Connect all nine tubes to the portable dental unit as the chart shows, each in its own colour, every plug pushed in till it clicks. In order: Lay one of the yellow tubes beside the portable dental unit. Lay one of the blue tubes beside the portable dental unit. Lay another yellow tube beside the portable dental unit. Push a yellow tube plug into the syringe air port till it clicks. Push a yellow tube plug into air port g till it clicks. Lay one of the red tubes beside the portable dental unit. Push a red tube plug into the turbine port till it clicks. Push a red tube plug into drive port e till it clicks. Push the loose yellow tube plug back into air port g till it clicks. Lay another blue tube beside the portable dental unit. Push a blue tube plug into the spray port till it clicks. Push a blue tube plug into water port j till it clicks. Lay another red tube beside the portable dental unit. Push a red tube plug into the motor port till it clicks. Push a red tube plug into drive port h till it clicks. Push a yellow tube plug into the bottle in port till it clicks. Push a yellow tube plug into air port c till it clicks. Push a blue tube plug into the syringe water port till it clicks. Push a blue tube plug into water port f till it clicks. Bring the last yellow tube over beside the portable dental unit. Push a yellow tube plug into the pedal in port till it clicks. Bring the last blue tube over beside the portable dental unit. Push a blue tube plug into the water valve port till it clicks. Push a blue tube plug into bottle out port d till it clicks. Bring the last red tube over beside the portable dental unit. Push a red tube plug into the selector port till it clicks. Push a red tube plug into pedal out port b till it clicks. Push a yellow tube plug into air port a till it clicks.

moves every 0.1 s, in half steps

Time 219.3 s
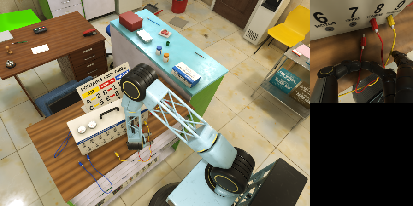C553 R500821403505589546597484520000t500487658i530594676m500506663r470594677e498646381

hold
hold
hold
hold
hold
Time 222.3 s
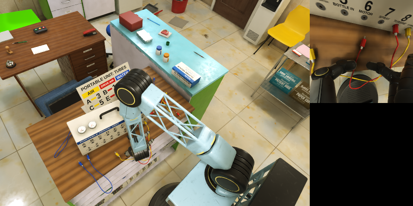C553 R495818392488586549581479555024t500475658i530625657m500523660r470621660e493647374

R499466507509498508500t500500499r500505496
R495480511516496515500r500504497
R490490516523496519500r500502498
R490494516526496522500
R490494516526496522500
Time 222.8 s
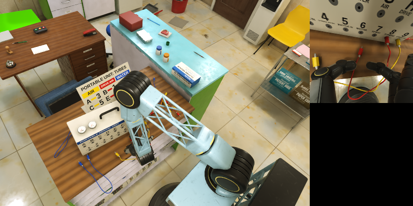C553 R493813396475574563582482555024t500475658i530625657m500523660r470623658e492650375

R490496516523496522500
R493498513519496518500
R497498509516496512500
R499498504510498507500
R499500501504500504500
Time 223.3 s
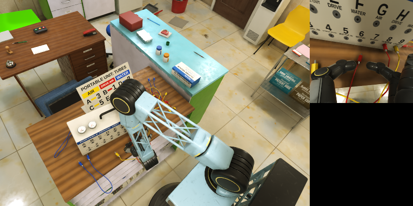C553 R492812399465561571582484554024t500475658i530625657m500523660r470623659e488661374

hold
hold
hold
R497506506503506500500
R493514513504514501500
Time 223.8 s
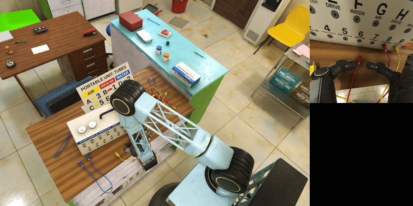C553 R491813400467560573584484552024t500475658i530625657m500523660r470623659e488662374

R488520519506520503500e488526489
R486524520509522503500
R488526516509520503500
R490526513509516503500
R495526509
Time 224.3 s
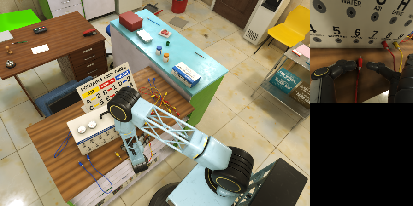C553 R488820404479554582592483535024t500475658i530625657m500523660r470623659e485671372

R497526503501504501500r500503497
R500516500
Rt500501501m500498500
Rt500504501m500495500r500502498
R503510500t500504501m500495500
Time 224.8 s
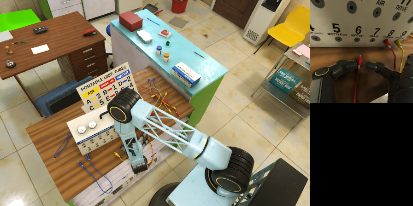C553 R488822404478554581592484535019t500477657i530625657m500520660r470623658e484674372

Rt500504501m500495500
Rt500504500m500495500
Rt500504500m500495500
Rt500505500m500495500
Rm500495500r500501499
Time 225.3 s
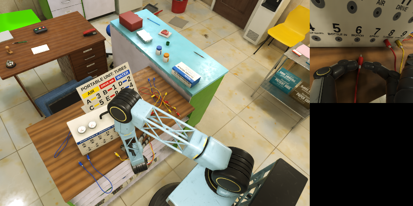C553 R488822404478554581592484535010t500479659i530625657m500513660r470624658e484674372

Rt500505500m500495500
Rt500506499m500495500
Rt500506496i500498501m500491495r500499500
Rt500512493i500495504m500482488r500496503
Rt500517490i500493506m500475482r500492506
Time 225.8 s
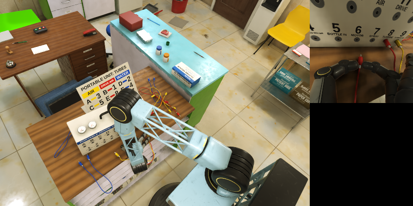C553 R488822404479554582592484535007t500481659i530621660m500511661r470621660e484674372

Ri500492506r500490508
Ri500492506r500490508
Ri500492506r500490507
Ri500492505r500491507
R501508499i500492505r500491507
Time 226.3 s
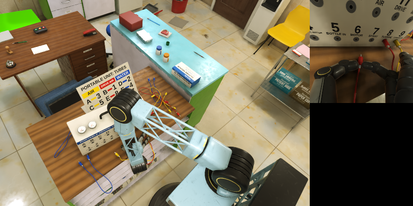C553 R488821404480554582592482534007t500481659i530609669m500511661r470616664e484673372

R505494489500498503500i500492505
R508478480t500518489i500492505
R495458473499496504500i500492504m500474482
R477444472496492504500
R457432475492488503500t500516491i500496502m500478485r500498501
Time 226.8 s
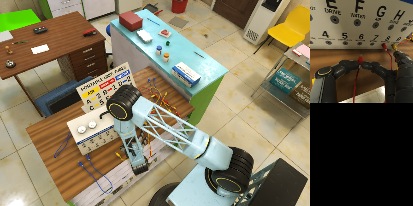C553 R486812398475556579591485539004t500482659i530598675m500509660r470609670e485665370

R442424477492486503500t500516490i500496502m500476484
R435422481492484503500t500515491m500479486
R436430488492486503500t500512493i500497501m500483490r500496502
R449456509494490503500t500510494i500497501m500486492r500494503
R465482525m500487493
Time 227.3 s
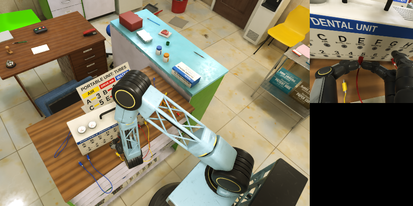C553 R470795396465560572586489550004t500482659i530593677m500509661r470603673e492641367

R481496523i500500499m500485491r500495503
R493498510t500509494i500501500m500487492r500495502
R499498501
Ri500501500
Rt500509495r500497501
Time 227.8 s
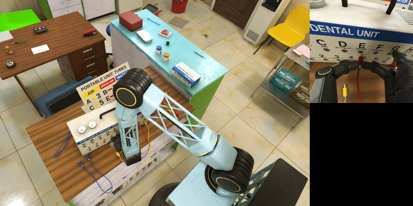C553 R468795399465560572586490550005t500482659i530594677m500510661r470597675e493640368

hold
hold
hold
hold
hold
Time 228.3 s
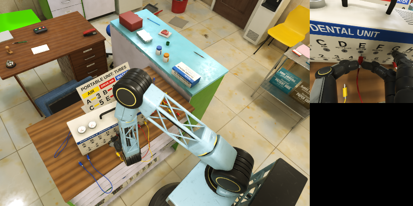C553 R468795399465560572586490550005t500482660i530594677m500510661r470595676e493640368

hold
hold
hold
hold
hold
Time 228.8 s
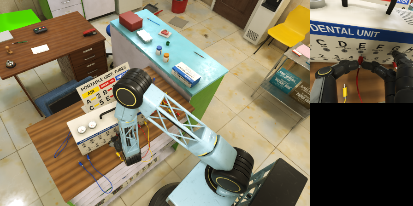C553 R468795399465560572586490550005t500481660i530594677m500510661r470595676e493640368

hold
hold
hold
hold
hold
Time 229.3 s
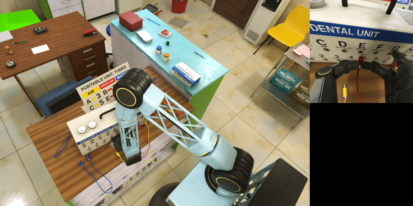C553 R468795399465560572586490550005t500481660i530594677m500510661r470595676e493640368

hold
hold
hold
hold
hold
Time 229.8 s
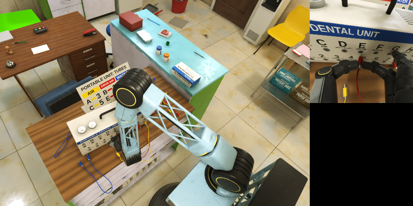C553 R468795399465560572586490550005t500481660i530594677m500510661r470595676e493640368

hold
hold
R507484493
R515474484
R527496487500498497500
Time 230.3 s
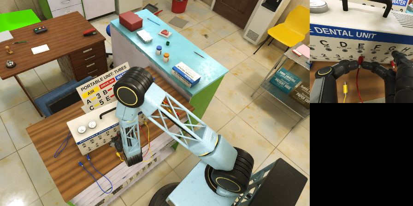C553 R470791396465560572585490551005t500481660i530594677m500510661r470595676e494637367

R538532495501496496500
R545562505501496496500t500510494e476566513
R548578508501496496500
R538580509501496496500
R524576512501496496500
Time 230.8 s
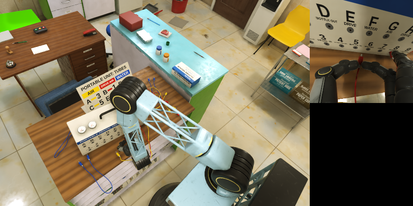C553 R481810398465561571583485554005t500481660i530594677m500510661r470595676e489655372

R509564511
R500548508t500512492m500484490
R499532504t500513492i500501499m500482489
R501522501i500500499m500483489r500499501
R500516500t500511493i500499500m500486491r500498501
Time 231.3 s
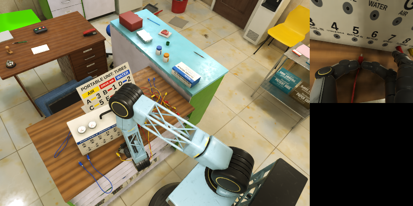C553 R481820400465560572582483554005t500481660i530594676m500510661r470596676e486667374

R500520500t500509495i500500501m500488493r500499501
R503518500t500503498i500501500m500496498r500499501
R504514501t500499500m500501500r500498501
hold
Rt500498500m500501500r500498501
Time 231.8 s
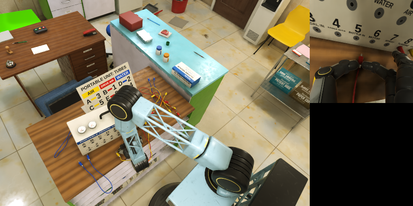C553 R481821399467560572581479554006t500481660i530594676m500511661r470598675e485668372

Rt500498500m500502500r500497501
Rt500496500m500503500
R506510503t500494499i500510495m500508499r500506497
Rt500493498i500517491m500511499r500513493
Rt500496498i500517490r500523485
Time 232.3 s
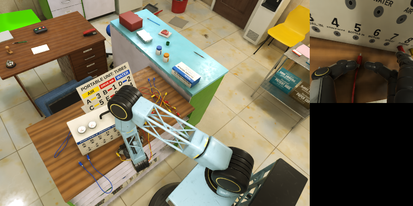C553 R481821400466561572582481554020t500476658i530606670m500520660r470608669e485668372

Rt500496499i500516489r500518488
Rt500497501i500514490r500514489
Rt500497501i500510492r500508493
Ri500506495r500502498
Ri500502498r500504496
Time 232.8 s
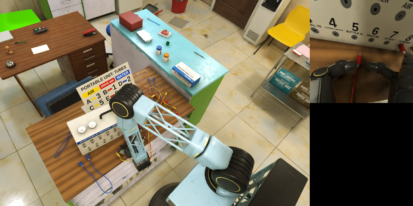C553 R482822400464561571583485554025t500474657i530620661m500523660r470622659e486669375

Ri500503497r500504496
Rt500497502r500504497
Ri500505496
R499500499i500503497r500502498
R499486499t500497502i500505496
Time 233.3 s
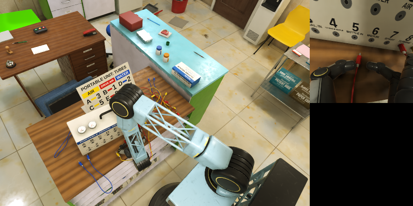C553 R482821400464561571582485555026t500473658i530623659m500523660r470625656e487669375

R500470497i500502498
R507460490t500501500
R512462484t500503499
R515474481
R515484481e494490483
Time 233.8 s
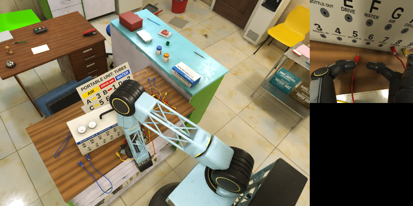C553 R484813396465561571582485555025t500474658i530625657m500523660r470625657e487661373

R510490487e494496486
R505496491t500501500
hold
hold
hold
hold
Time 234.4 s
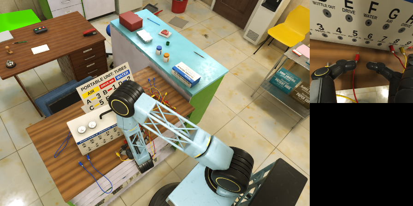C553 R485812395465561571582484554025t500475658i530625657m500523660r470625657e487661371

hold
hold
hold
hold
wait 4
R487512510504506501500
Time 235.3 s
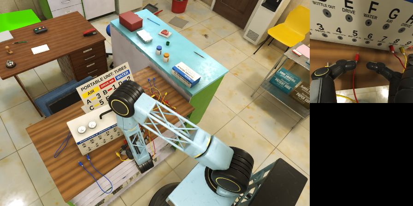C553 R485812395465561571582484554025t500475658i530625657m500523660r470625657e487661371

R476526519509512503500
R471534522510512504500
R475536520510510504500
R485532513507508504500
R493528504
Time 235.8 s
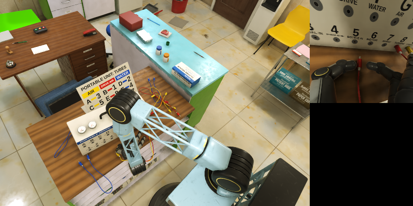C553 R479820400470554579588483545025t500475658i530625657m500523660r470625657e483672370

R499518499
Rt500501501m500498500
Rt500504501m500495500
Rm500495500
Rt500504500m500495500
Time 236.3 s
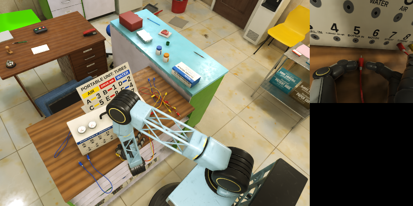C553 R478822400469554578588486544018t500478658i530625657m500519660r470625657e483674370

Rt500504500m500495500
Rt500504500m500495500
Rt500504500m500495500
Rt500505500m500495500
R506508503t500505499m500495500
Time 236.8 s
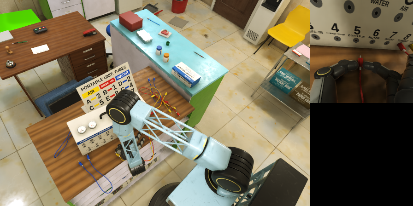C553 R478822399469554578588486544009t500480659i530625657m500513661r470625656e483674370

Rt500501499m500499499
Rt500506496i500497503m500491494r500496504
Rt500511493i500493506m500483488r500493506
Rt500515491m500478485r500493506
Ri500492506r500493506
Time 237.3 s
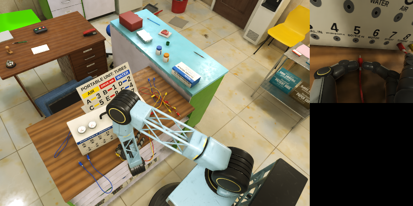C553 R478822400470554579588485544007t500481658i530619662m500511660r470622659e483674370

Rt500516491i500492506m500477485r500492506
Ri500492506
Ri500492505r500492506
R506506500i500492505r500492506
R510494493i500492505
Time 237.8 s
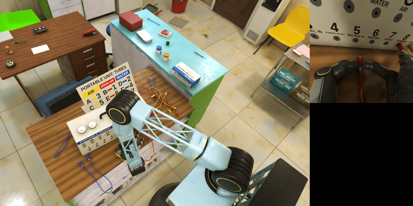C553 R479822400470554579588484544006t500481658i530607670m500511660r470618662e483673370

R512478481i500492505r500492506
R505460477499498501500r500492505
R497448480496498501500t500514492m500479486r500492505
R481432488493496502500t500512493i500498501m500482489r500492505
R469420492492494500500t500509495i500498501m500487492r500492505
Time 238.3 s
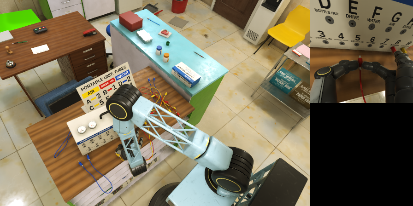C553 R478810395468556576587486547006t500481658i530600675m500511660r470606671e485661369

R462418496490494502500m500486492r500492505
R462426505490496502500t500508496m500489494r500493503e537400494
R468454519r500496502e527434498
R476482524497498500500
R485498519r500497501
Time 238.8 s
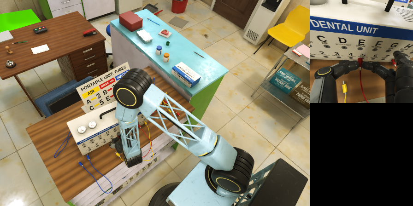C553 R469795397465561571586489550006t500482658i530598675m500511660r470597675e493640369

R493498510m500488493r500498501
R497498503t500507496
hold
hold
hold
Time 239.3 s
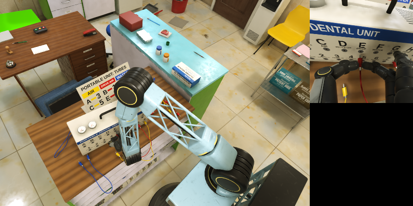C553 R468795398465561571586490551006t500482658i530598675m500511660r470595676e494640369

R499498504497504497500
R495498509493508496500
R493498510491510495500t500508495i500500499m500487492
R496498507491508495500t500507496m500488493
R497498503494504497500t500508495i500499500m500487492
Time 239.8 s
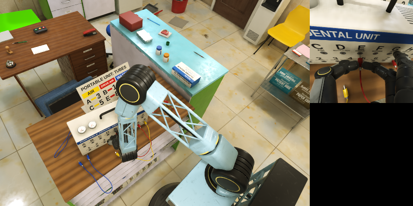C553 R467795400472566570588489546006t500482658i530598675m500511660r470595676e496636370

R499500501496502499500t500507496i500497501m500488493
R499500501
hold
hold
R497500503
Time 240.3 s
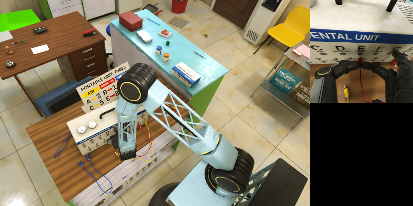C553 R467794400473567569589490545006t500482658i530595676m500511660r470595676e497635370

R496500507
R496500507
R496500507
R494500506501502501500
R495500509503504500500t500509495m500486491
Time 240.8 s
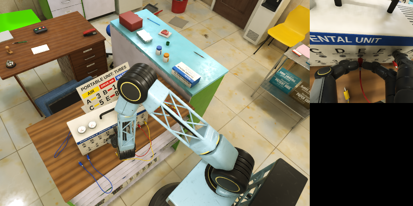C553 R466795402473567569589490544006t500482658i530595676m500511660r470595676e497635371

R493498510t500510494m500484489
R493498510500502500500t500512494m500481488
Rt500513492m500479486
Rt500515491m500477484
Rm500476484
hold
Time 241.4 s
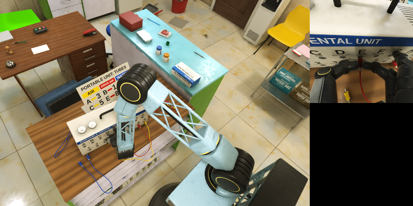C553 R465795402474567570590489543006t500482658i530595676m500511660r470595676e496635370

hold
R497500506
R500500503t500512493m500481488
Rt500504498m500493497
Rt500499500m500501500
hold
Rt500498500
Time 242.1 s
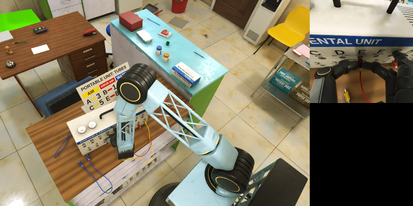C553 R465795402474567570590489543007t500481658i530595676m500512660r470595676e496636370

R500500500m500502500
Rt500496500m500504500
Rt500498500i500501500m500503500
Rt500499500
Rt500501500
Ri500499500
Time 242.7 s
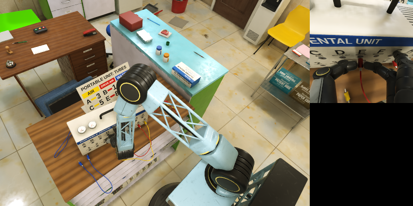C553 R465795402474567570590489543013t500479658i530596676m500515660r470595676e496636370

R507500493504494501500
R512500484507488504500
R514502480509484505500i500505497m500501500r500505497
R512504481507484504500t500501500i500515492m500502500r500516491
R510514490504490504500i500517491r500522486
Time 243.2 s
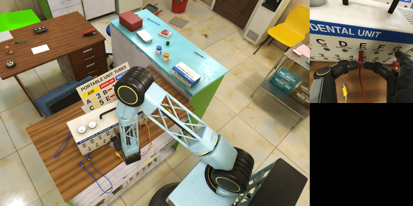C553 R468795398465562570585489552013t500480658i530604671m500516660r470605671e494639370

R506520497i500520488r500518488
R503514500t500501500i500515489r500514490
Ri500510492r500509493
Ri500505496
Rt500502500m500498500r500503498
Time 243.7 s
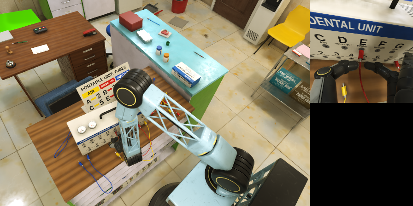C553 R468798398464561570585490552013t500481658i530622660m500517660r470623658e493643370

Rt500502499m500497499
Rt500506497i500499500m500490495r500498502
Rt500503500i500501499m500498500r500499500
Rt500504498i500499501m500494497r500499500
Rt500499501i500502498m500503502r500502498
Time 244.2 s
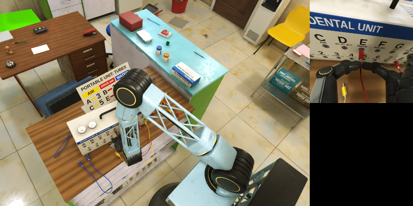C553 R468798398464561570585490552001t500485657i530623658m500510658r470619662e493642370

Rt500499501r500503497
R497500506t500499501r500503497
R495500511t500501501m500499501r500505496
R493500513t500505501m500496501
R493498510
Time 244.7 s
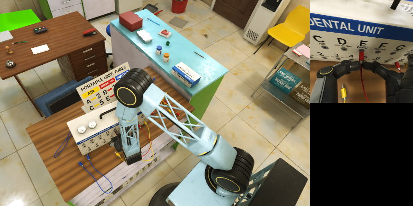C553 R468798399464561570584490553001t500487657i530624657m500512660r470622660e493642371

R493496513t500504501m500500499
R492498517t500502499i500499501m500494497r500502498
R490500519t500507495i500496504m500484491r500498501
R489500520t500511492i500493506m500476485r500495504
Rt500513492i500492506m500475484r500493506
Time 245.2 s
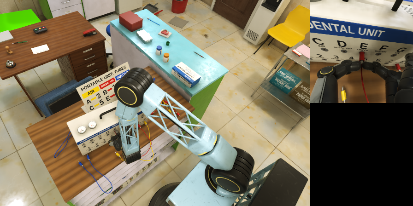C553 R467797401464561570584490553001t500487656i530620661m500512660r470616665e494642371

R493500513i500492506r500494505
Ri500492506r500495503
Ri500492505r500495503
Ri500492505
R493500516i500492505r500502499
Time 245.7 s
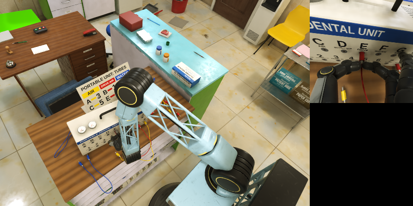C553 R466797401463561570584490553001t500487656i530607669m500512660r470603673e494642371

R492498517i500492505
R490498519i500492505
R489498520i500492504
hold
hold
R495500511t500511493i500499500m500478486r500502499
